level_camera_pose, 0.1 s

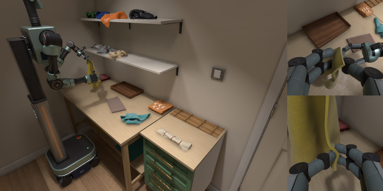R -513 624 1565, -16 37 92, 97 -11 21, 0, tips 0 -5 142, 12 8 145, -12 7 145. L -582 456 1639, 72 68 -13, 0 -19 -98, 0, tips 0 8 143, 12 -10 145, -12 -7 144. Base. Camera 816, -1 48 88, 100 3 0
R372656641484537592597489521000t500500500i500500500m500500500 L354614660572568487500481402000t500500500i500500500m500500500 B500500500

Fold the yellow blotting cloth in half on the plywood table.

R373654638484543589598493521000t500518489i500482492m500485493 L352615660572568487493489401000t500481489i500517492m500514493
